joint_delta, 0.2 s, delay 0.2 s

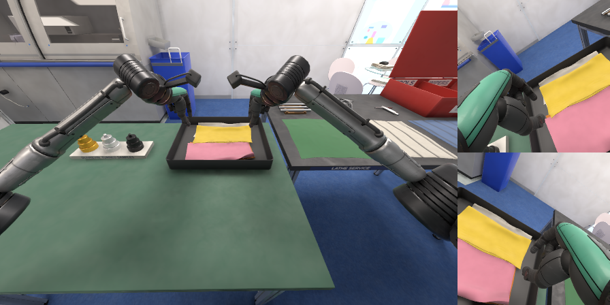R joints 81 32 -54 99 38 -81 54, 649 -76 146, 21 14 -97, 98 -1 21, 16, tips 15 25 124, 15 68 126, 7 44 74, -10 40 66, -22 39 59. L joints 79 40 -50 102 43 -78 50, 647 133 151, 21 -14 -97, -98 0 -22, 16, tips 15 -25 124, 15 -69 125, 7 -43 74, -10 -40 66, -21 -39 60. Torso joints 168. Base. Head 0 28. Camera 190 0 397, 75 0 -66, 0 -100 0

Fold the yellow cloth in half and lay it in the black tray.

R509526506576523446531499t500500500i500500500m500500500r500500500l501500499 L499530521577522449526499t500500500i500500500m500500500r500500500l500500500
